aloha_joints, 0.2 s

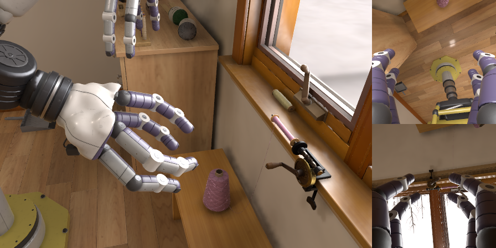R joints -29 127 42 126 57 -47 -4, 809 -355 71, 83 10 -55, -6 99 8, 90, tips 29 -64 235, 29 52 235, -29 52 235, -29 -52 235. L joints 135 18 -102 82 -53 97 -40, 671 78 166, 0 0 -100, -22 -98 0, 202, tips 29 117 235, 29 -117 235, -29 -117 235, -29 117 235. Torso joints 298. Camera 826 -844 480, 0 82 -57, 100 0 1
[2.354, 0.308, -1.783, 1.427, -0.921, 1.687, -0.704, 1.00, 0.029, 0.117, 0.235, 0.029, -0.117, 0.235, -0.029, -0.117, 0.235, -0.029, 0.117, 0.235, -0.500, 2.218, 0.727, 2.206, 0.993, -0.828, -0.063, 0.45, 0.029, -0.064, 0.235, 0.029, 0.052, 0.235, -0.029, 0.052, 0.235, -0.029, -0.052, 0.235, 0.298]

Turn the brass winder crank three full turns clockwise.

[2.352, 0.308, -1.783, 1.427, -0.921, 1.686, -0.704, 1.00, 0.029, 0.117, 0.235, 0.029, -0.117, 0.235, -0.029, -0.117, 0.235, -0.029, 0.117, 0.235, -0.622, 2.168, 0.761, 2.214, 0.657, -0.808, 0.083, 0.38, 0.029, -0.052, 0.235, 0.029, 0.048, 0.235, -0.029, 0.048, 0.235, -0.029, -0.048, 0.235, 0.298]
